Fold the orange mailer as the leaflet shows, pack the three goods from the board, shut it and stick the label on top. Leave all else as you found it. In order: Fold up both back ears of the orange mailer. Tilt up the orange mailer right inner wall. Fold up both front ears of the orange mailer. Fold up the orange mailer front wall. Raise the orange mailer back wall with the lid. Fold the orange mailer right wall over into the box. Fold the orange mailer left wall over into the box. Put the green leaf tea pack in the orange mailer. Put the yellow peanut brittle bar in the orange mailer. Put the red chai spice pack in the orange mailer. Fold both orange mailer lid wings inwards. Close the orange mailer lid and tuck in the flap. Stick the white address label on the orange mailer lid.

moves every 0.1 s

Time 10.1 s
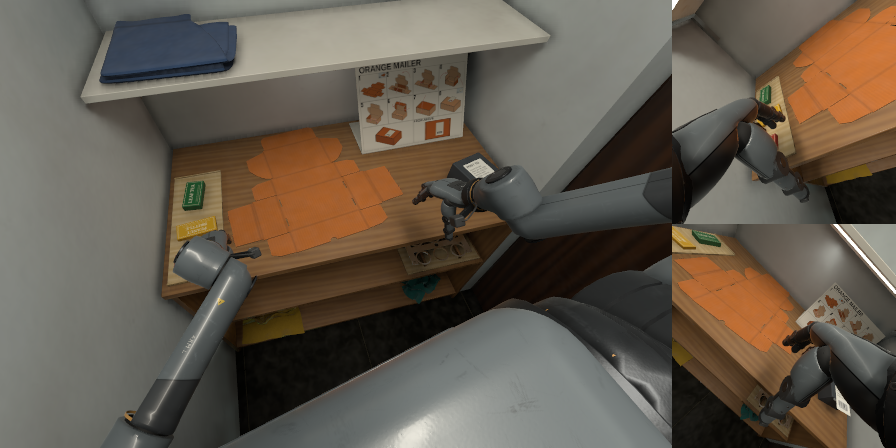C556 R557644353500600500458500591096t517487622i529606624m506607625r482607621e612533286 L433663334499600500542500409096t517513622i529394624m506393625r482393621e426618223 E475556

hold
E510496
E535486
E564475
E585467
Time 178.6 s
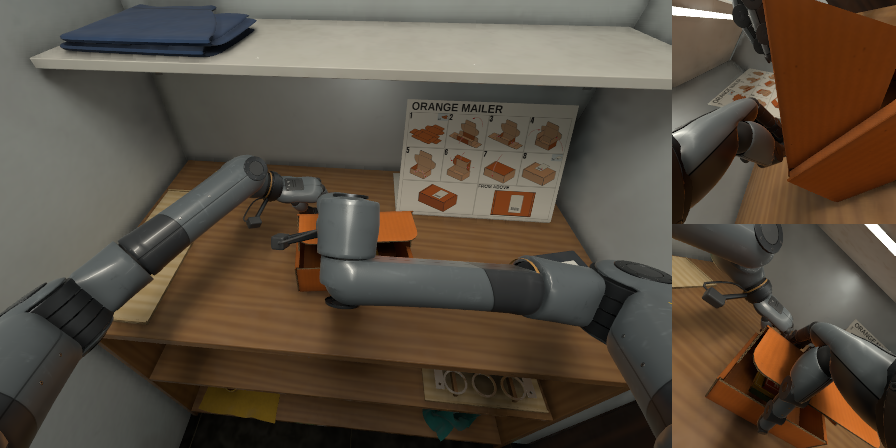C546 R496606346498598519494481598096t516481619i529607623m506609624r482607621e586581294 L488628384529592526407534486000t516455622i524448625m506451623r486458556e412587292 E500546

R501517514488501498500t502522506i498483504m500490502
R501518513488501498500t501521506
Rt501520505m500489502
Rt501520505
Rt502522505
R502521507r500497501
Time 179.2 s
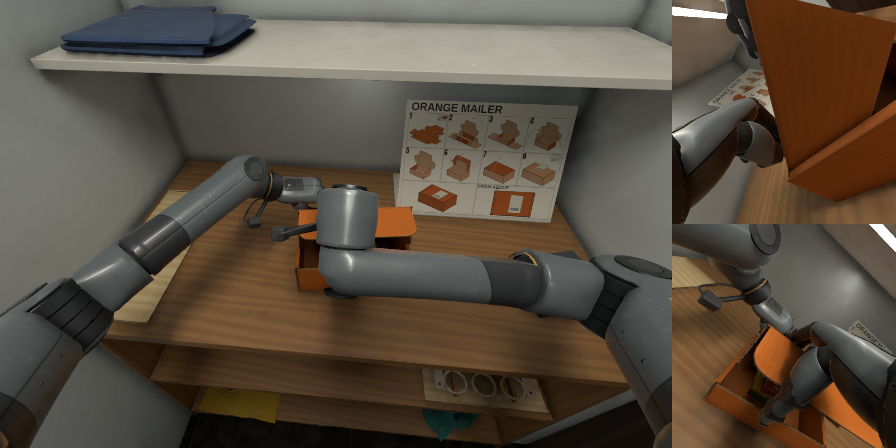C546 R496606348498598518494482598096t517488622i529607623m506608624r482607621e586580296 L488628384529592526407534486000t516455622i524448625m506451623r486458556e412587292 E500546

Rt501521505m500489502
hold
Rm500488502
Rt501519504
Rr500495501
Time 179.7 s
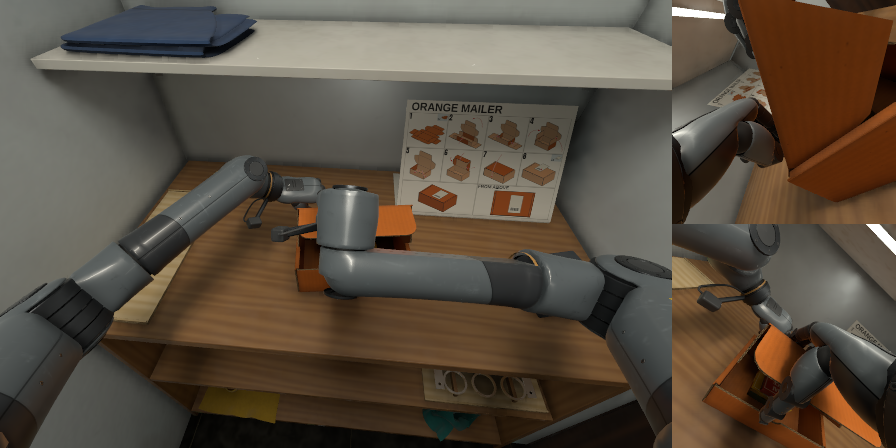C546 R496605348498598518494482598096t517490623i529608622m506609624r482608621e586580296 L488628384529592526407534486000t516455622i524448625m506451623r486458556e412587292 E500546

Rt501518504m500486503
Rt501516504
Rt501515503m500486503
Rt501516503m500485503
Rt501517504
Rt501514503m500485503
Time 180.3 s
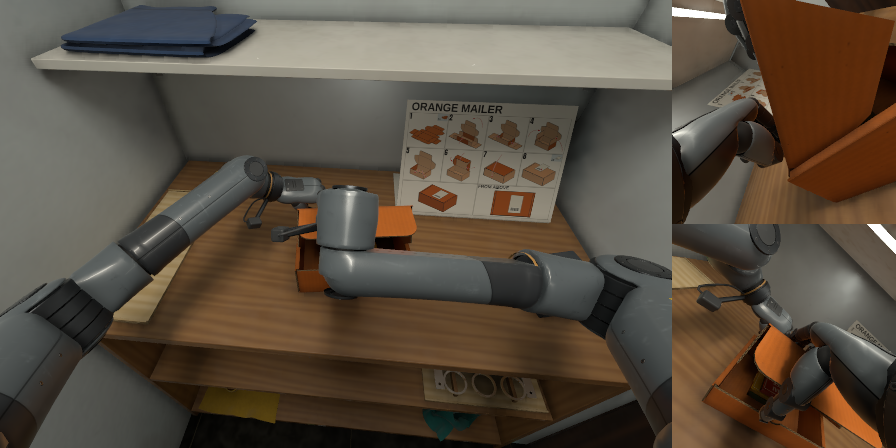C546 R496606348498598518494482598096t517490622i529607623m506608624r482607621e586580296 L488628383529592526407534486000t516455622i524448625m506451623r486458556e412587292 E500546

Rt501513503r500496502
Rt501512503m500485503
Rt500511503
Rt500511503
Rt500510503
Rt500510503
Rt500510502
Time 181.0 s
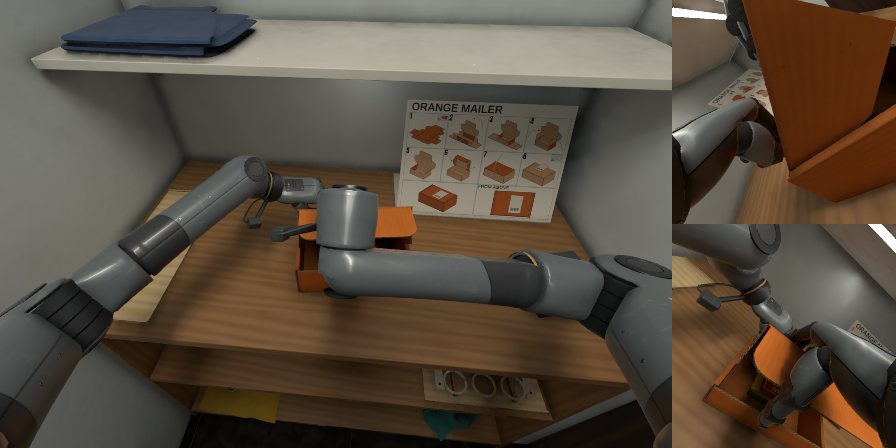C546 R496606348498598518494482598096t517485621i529606623m506607624r482606622e586580296 L488628383529592526407534486000t516455622i524448625m506451623r486458556e412587292 E500546

Rt500510502
Rt500508502
Rt499504500
Rt499501500m500485503r500497500
Rt499502500
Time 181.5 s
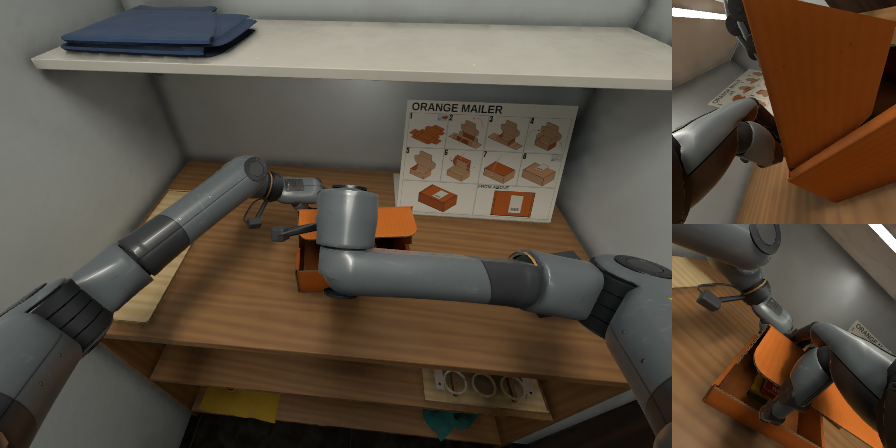C546 R496606348498598518494482598096t517489621i529606623m506607624r482606621e586580296 L488628383529592526407534486000t516455622i524448625m506451623r486458556e412587292 E500546

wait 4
Rr500498501
hold
hold
hold
Rr500498501
hold
hold
hold
Rt498503501
Rr500499500
Rm500486503
hold
Rt499505501
hold
R502520506
R502512501493500499500
R501501494499500500500
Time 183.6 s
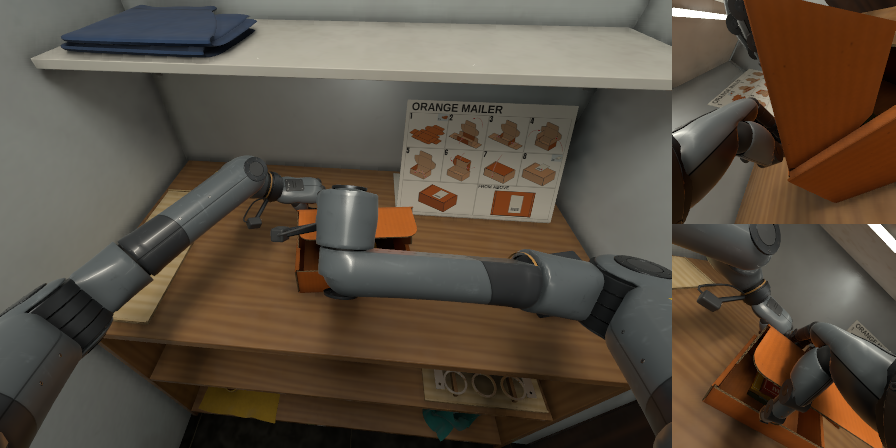C546 R496606347498598518494481598096t517490622i529606623m506607625r482607621e586580295 L489628383530592526407534486000t516455622i524448625m506451623r486458556e412587292 E500546

R502497488504500500500
R503495483509501499500t499502500r500501500
R504501480508501499500r500501500 L501501498
R503507481t500501500i499494501m500499499
R502512485497500500500t501500500m500502499e503503496
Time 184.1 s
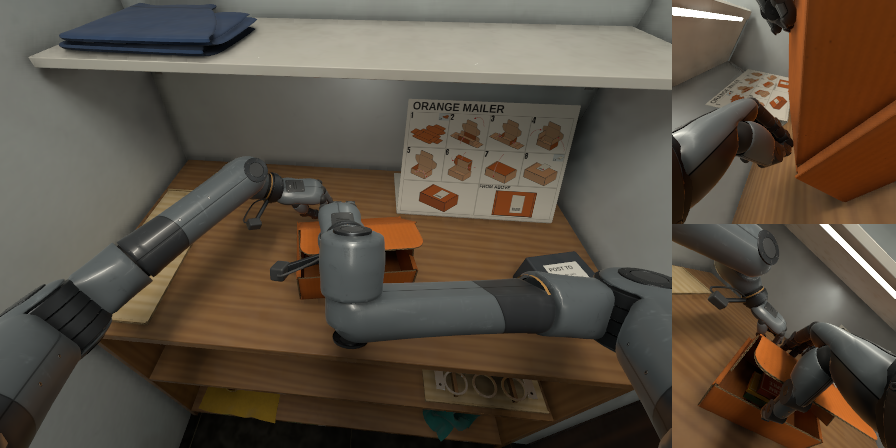C546 R497605339498595531495469595086t516492622i528593627m506595627r482607621e589582291 L489628382530592525407534487000t516455622i524448625m506451623r486458556e412587290 E500546

R500514489492500500500i500497501m500505499
R500514494489500499500i500498501m500506499
R500514497489500499500t501500500i500499500m500509498
R499511500492500499500t501500500i500500499 Lt504477488i499516493m500510494r500499499
Ri500501499m500505499 Lt503485492i499511495m500506496r500499498
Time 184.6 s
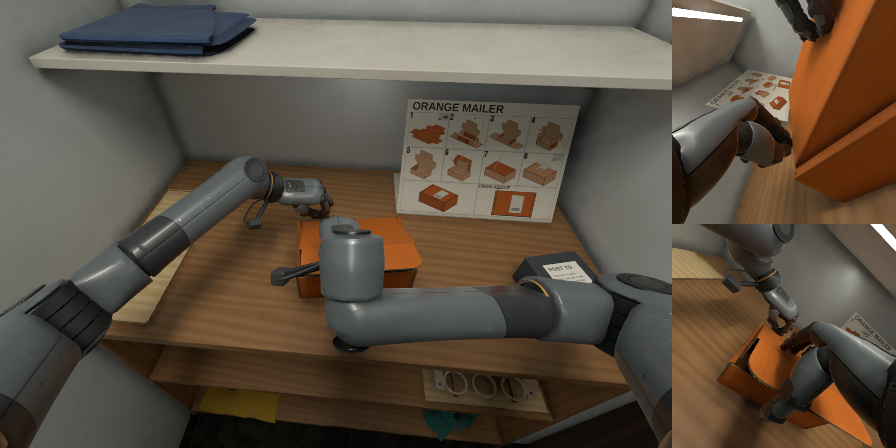C546 R497611335499598518495482598093t517491622i528596626m506604625r482607621e589584291 L489628382530592525407534487000t516455622i524448625m506451623r486457556e412587291 E500546

Ri500501500 Lt501493496i499507497m500502498r500499498
Ri500498501 Lt500501499i500502499m500499500r500499498
Rm500501500 Lt500503500i500501500m500498501r500500501
Ri500499500 Li500501500r500501503
Li500501500m500498501r500502504
